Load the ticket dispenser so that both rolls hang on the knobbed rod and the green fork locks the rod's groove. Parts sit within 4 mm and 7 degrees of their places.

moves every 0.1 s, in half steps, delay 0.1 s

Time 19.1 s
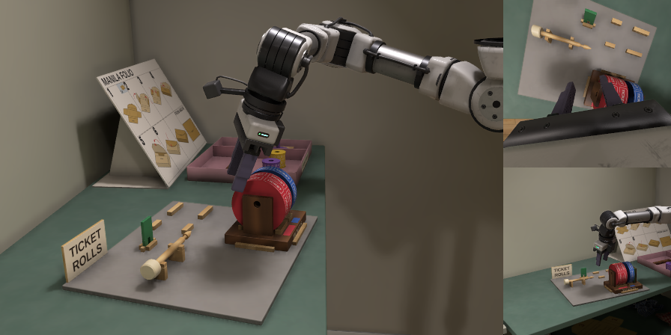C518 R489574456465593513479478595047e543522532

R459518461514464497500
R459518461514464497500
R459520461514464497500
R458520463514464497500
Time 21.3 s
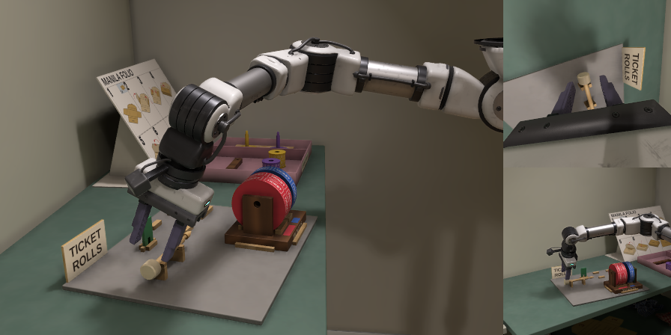C518 R459590428462592513413460530047e528529498

R495520503
R493538504
R491548504
R491546504
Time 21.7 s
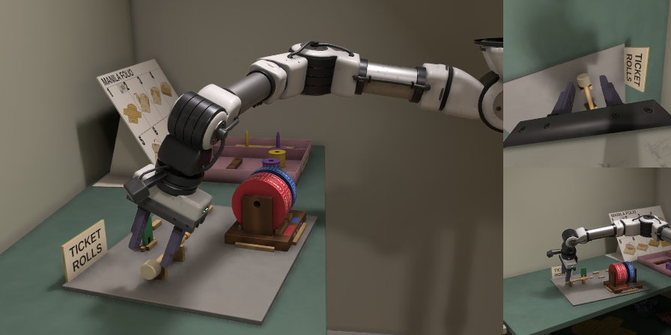C518 R458595429462592513413460530047e527533497

R493534504
R496520501
R498512500
hold
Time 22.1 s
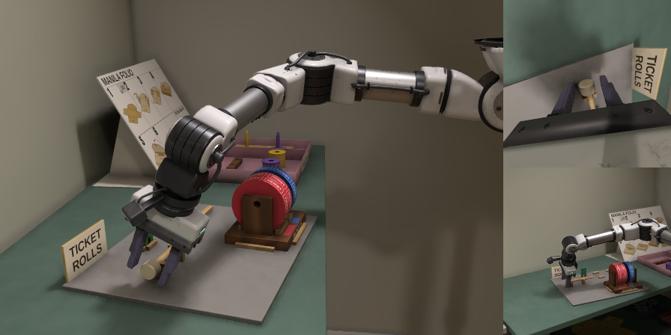C518 R457601430462592513413460530047e527535497

hold
R500500500500500498474
hold
hold
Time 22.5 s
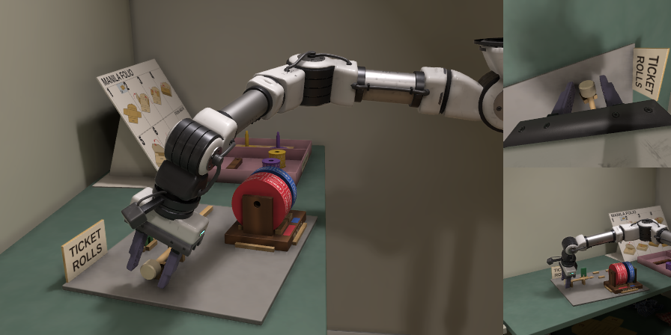C518 R457601430463592513413461530047e527536497

hold
hold
hold
hold
